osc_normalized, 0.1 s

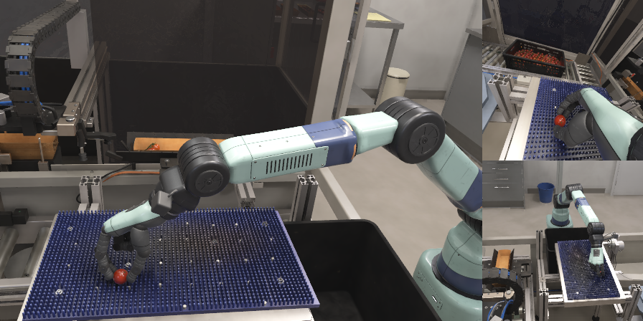R 833 113 970, 11 28 -95, 93 -37 0, 21, tips 15 30 124, 24 64 124, 6 66 125, -10 40 64, -21 39 58. Camera 763 669 1516, -18 -85 -50, -98 16 9

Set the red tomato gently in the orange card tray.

[-0.009, -0.018, 0.070, 0.000, 0.000, 0.000, 0.89, 0.001, 0.007, -0.004, 0.000, 0.000, 0.000, 0.000, 0.000, 0.000, 0.000, 0.000, 0.000, 0.000, 0.000, 0.000]
